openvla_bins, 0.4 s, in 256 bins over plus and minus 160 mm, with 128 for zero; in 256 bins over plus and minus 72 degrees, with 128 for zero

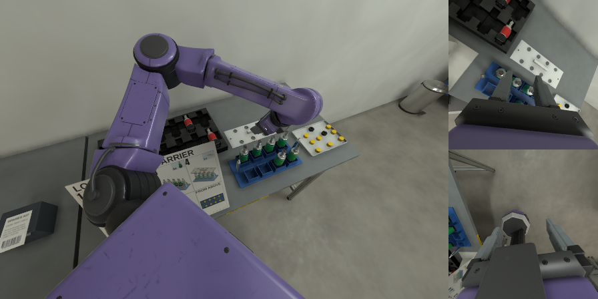R 582 193 275, 0 56 83, 55 70 -47, 94. L 127 -86 565, -24 6 97, 70 -68 21, 45. Base. Head 38 56. Camera 668, 0 -56 -83

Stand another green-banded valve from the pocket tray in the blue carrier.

128 128 128 128 128 128 255 59 78 129 109 132 97 123 128 128 128 128 128
